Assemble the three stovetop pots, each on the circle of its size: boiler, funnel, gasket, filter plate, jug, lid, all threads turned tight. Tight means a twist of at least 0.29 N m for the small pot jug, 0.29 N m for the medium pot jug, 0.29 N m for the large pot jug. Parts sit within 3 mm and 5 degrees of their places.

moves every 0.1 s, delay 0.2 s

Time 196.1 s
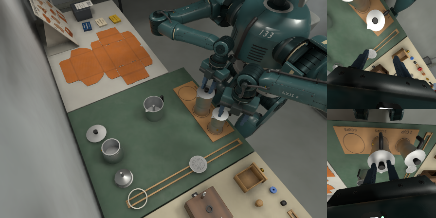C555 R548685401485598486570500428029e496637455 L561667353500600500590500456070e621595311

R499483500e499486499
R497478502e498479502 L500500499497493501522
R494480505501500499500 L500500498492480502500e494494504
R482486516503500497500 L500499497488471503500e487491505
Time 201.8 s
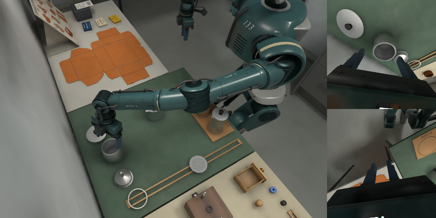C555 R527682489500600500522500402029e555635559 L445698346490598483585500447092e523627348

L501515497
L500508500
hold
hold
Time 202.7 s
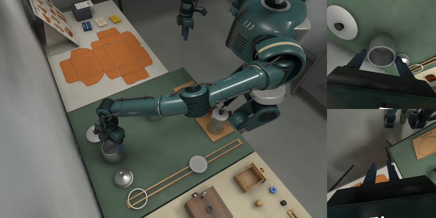C555 R527682489500600500522500402029e555635559 L446706344490598483585500447076e524632347

hold
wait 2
R490488501 L501481502
R478476501 L504461505e507472490
R470470501 L510450514e510463487
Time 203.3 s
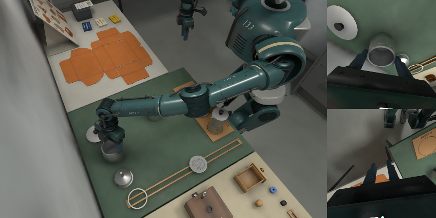C555 R526680490500600500522500402029e554634559 L447704344490598483585499447076e524630346

R467471501 L518451524500501500500e513464485
R471478501 L525458535500506500500e514468485
R479487501 L529467543501510500500e515472487
R490495501 L533477547501512499500
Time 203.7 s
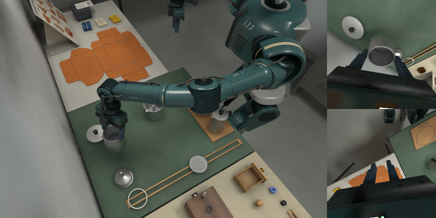C555 R512668490500600500522500402029e548630555 L454684354488598483583500444076e530615339

L535483549500513499500
R500500500 L536489550500513500500
L536493551500512500500e502487504
L536496551500512499500e498488509
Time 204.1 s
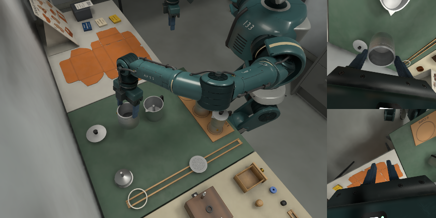C555 R510667490500600500522500402029e547629554 L466676372486598485572500431076e533608337

L536498552500513499500e495490513
L536500552501513499500e493492516
R500500500 L536502551501513500500e491493521
L535503551500513500500e490493524
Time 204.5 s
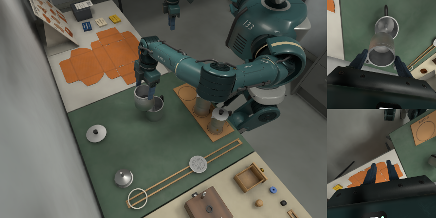C555 R510667490500600500522500402029e547629554 L484675397484598488556500417076e532603342

L536504551500513500500e488494529
L535505550500512499500e487497532
L535506550500512499500e487498536
L536508551501513500500e489497540
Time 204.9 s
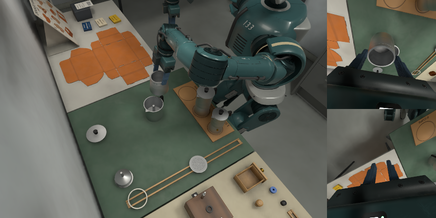C555 R510667490500600500522500402029e547629554 L499677419481598491540499408076e527600354

L536508550501513500500
L536509550500513500500
L535512549500512500500
L535515549500512500500e496507551
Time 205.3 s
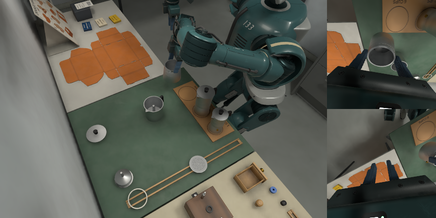C555 R510667490500600500522500402029e547629554 L515681440480598495521499402076e523600373

L533518547500513500500e500509551
L532523545501512500500e502515550
L528528539501511500500e503519544
L519529526500507500500e503519534
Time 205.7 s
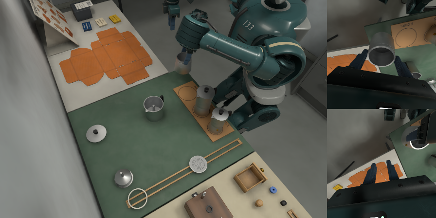C555 R510667490500600500522500402029e547629554 L528688459480598498505499400076e522603391

L510525514e502516521
L503515505e501508509
hold
hold
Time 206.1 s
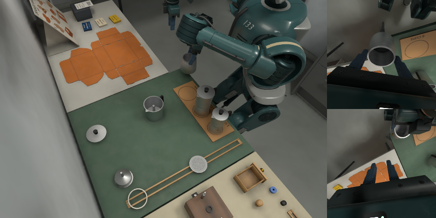C555 R510667490500600500522500402029e547629554 L535700469480598500497499400076e523611406

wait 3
B500500504
B500500514
B500500528
B500500542
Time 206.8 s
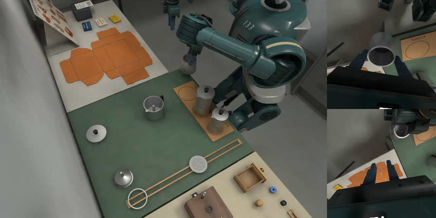C555 R509667489500600500523500403029e545629553 L535700468480598500498499400076e524611405

B500500555
B500500564
B500500570
B500500573
